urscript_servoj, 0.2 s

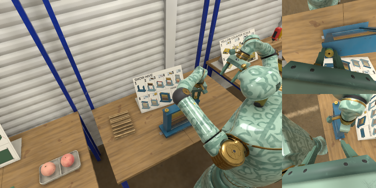R joints 105 70 -45 136 -86 108 -27, 300 -195 445, 17 50 -85, 95 -33 0, 74. L joints 116 -10 -105 77 -96 91 -167, 436 -117 242, 1 -1 -100, 67 75 0, 25. Torso joints 296. Base. Camera 34 685 1139, 56 -45 -70, -70 -71 -9
servoj([1.8329, 1.2225, -0.7867, 2.3774, -1.5046, 1.8880, -0.4790]) # right
rq_move(83) # right
servoj([2.0237, -0.1714, -1.8406, 1.3410, -1.6808, 1.5859, -2.9099]) # left
rq_move(197) # left
set_torso([0.296])
set_base([0.000, 0.000, 0.0000])

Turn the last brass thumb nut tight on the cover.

servoj([2.0244, -0.1718, -1.8403, 1.3385, -1.6800, 1.5875, -2.9121]) # left
rq_move(173) # left
set_base([0.000, 0.000, -0.0001])
